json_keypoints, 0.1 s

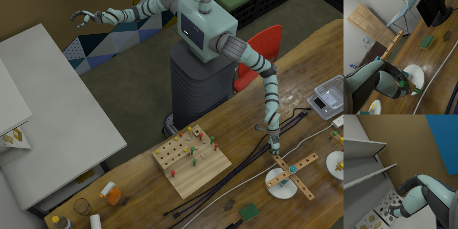R 524 -428 580, 97 -4 -22, -1 -99 15, 42, tips 13 12 104, 18 67 105, 3 67 105. L 38 664 197, -1 4 -100, -34 -94 -3, 17, tips 13 -24 105, 18 -52 105, 4 -54 106. Base. Camera 849 931 1809, -28 -41 -87, -80 60 -3
{"right": {"points": [406.9, -422.8, 606.7, 523.9, -396.8, 575.0, 523.6, -458.3, 584.5], "thumb": [12.8, 12.1, 104.3], "index": [17.5, 66.5, 105.1], "middle": [3.5, 67.2, 104.8]}, "left": {"points": [39.4, 659.5, 316.5, 31.4, 646.8, 196.0, 43.9, 681.3, 197.1], "thumb": [13.1, -23.8, 104.6], "index": [18.1, -52.3, 105.2], "middle": [3.6, -54.1, 105.8]}, "base": [0.0, 0.0, 0.000]}

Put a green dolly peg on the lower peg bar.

{"right": {"points": [407.0, -422.8, 606.7, 524.0, -396.8, 574.9, 523.6, -458.4, 584.5], "index": [17.5, 66.3, 105.0], "middle": [3.4, 67.0, 104.7]}, "left": {"points": [39.4, 659.6, 316.4, 30.0, 642.9, 195.8, 45.2, 685.3, 197.1], "thumb": [13.1, -17.8, 104.6], "index": [18.1, -58.3, 105.2], "middle": [3.6, -60.0, 105.8]}, "base": [0.0, 0.1, 0.000]}
